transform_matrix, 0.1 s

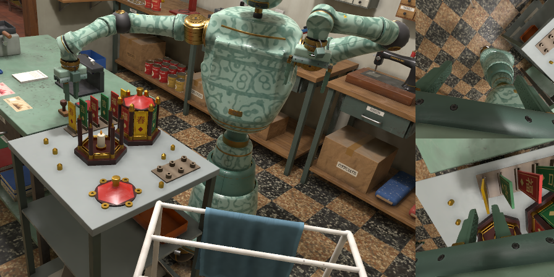R 403 -604 164, 0 0 -100, -89 46 0, 25. L 353 239 409, 0 0 -100, 0 -100 0, 110. Base. Camera 1612 238 852, -85 -20 -50, -30 95 13
right matrix: -0.460 -0.888 -0.002 0.403 -0.888 0.460 -0.002 -0.604 0.003 0.001 -1.000 0.164; gripper: 0.025
left matrix: 1.000 0.001 0.005 0.353 0.001 -1.000 0.004 0.239 0.005 -0.004 -1.000 0.409; gripper: 0.110
base: 0.000 0.000 0.000

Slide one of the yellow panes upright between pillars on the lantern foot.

right matrix: -0.455 -0.890 -0.002 0.398 -0.890 0.455 -0.003 -0.609 0.003 0.001 -1.000 0.155
left matrix: 1.000 0.001 0.005 0.353 0.001 -1.000 0.005 0.239 0.005 -0.005 -1.000 0.409
